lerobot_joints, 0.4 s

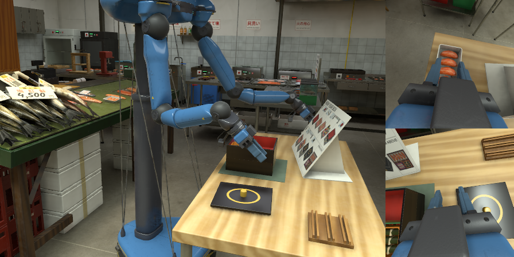R joints 15 1 106 23 -67 -31, 583 -266 948, 70 19 -69, 26 -97 0, 42. L joints 31 26 64 22 -46 -30, 677 510 909, 73 13 -67, 18 -98 0, 42. Torso joints 741. Base. Camera 894 -1406 1345, -45 86 -25, 88 47 2
{"right_j1.pos": 14.9, "right_j2.pos": 1.4, "right_j3.pos": 106.1, "right_j4.pos": 22.9, "right_j5.pos": -67.2, "right_j6.pos": -30.9, "right_grip.pos": 45, "left_j1.pos": 31.4, "left_j2.pos": 25.8, "left_j3.pos": 64.3, "left_j4.pos": 21.8, "left_j5.pos": -46.4, "left_j6.pos": -29.9, "left_grip.pos": 44, "t1.pos": 741.2, "forward.pos": 0.0, "left.pos": 0.0, "turn_left.pos": 0.0}

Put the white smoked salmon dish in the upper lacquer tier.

{"right_j1.pos": 14.8, "right_j2.pos": 1.4, "right_j3.pos": 106.1, "right_j4.pos": 22.7, "right_j5.pos": -67.2, "right_j6.pos": -30.8, "right_grip.pos": 45, "left_j1.pos": 31.3, "left_j2.pos": 25.8, "left_j3.pos": 63.4, "left_j4.pos": 22.1, "left_j5.pos": -45.5, "left_j6.pos": -30.3, "left_grip.pos": 44, "t1.pos": 741.2, "forward.pos": 0.1, "left.pos": -0.1, "turn_left.pos": 0.0}
